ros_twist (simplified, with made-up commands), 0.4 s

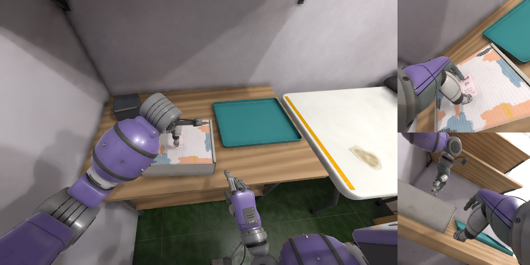R 314 -128 836, 84 11 -54, 54 -4 84, 44, tips 15 6 124, 15 87 125, 6 43 75, -10 40 66. L 489 17 888, -9 2 -100, -99 4 10, 29, tips 15 -18 124, 14 -81 126, 7 -43 74, -10 -40 66. Base. Head -9 52. Camera 151 -11 1333, 61 -9 -78, -15 -99 0

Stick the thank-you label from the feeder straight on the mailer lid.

right_twist: {linear: {x: 0.000, y: 0.000, z: 0.000}, angular: {x: 0.00, y: 0.00, z: 0.00}}
right_gripper: {position: 0.044}
right_thumb: {thumb_x: 0.000, thumb_y: 0.000, thumb_z: 0.000}
right_index: {index_x: 0.000, index_y: 0.000, index_z: 0.000}
right_middle: {middle_x: 0.000, middle_y: 0.000, middle_z: 0.000}
right_ring: {ring_x: 0.000, ring_y: 0.000, ring_z: 0.000}
left_twist: {linear: {x: 0.018, y: -0.006, z: -0.037}, angular: {x: -0.02, y: -0.18, z: -0.17}}
left_gripper: {position: 0.027}
left_thumb: {thumb_x: 0.000, thumb_y: 0.000, thumb_z: 0.000}
left_index: {index_x: 0.000, index_y: 0.003, index_z: -0.001}
left_middle: {middle_x: 0.000, middle_y: 0.000, middle_z: 0.000}
left_ring: {ring_x: 0.000, ring_y: 0.000, ring_z: 0.000}
cmd_vel: {linear: {x: 0.000, y: 0.000}, angular: {z: 0.000}}
head: {pan: 0.00, tilt: 0.00}
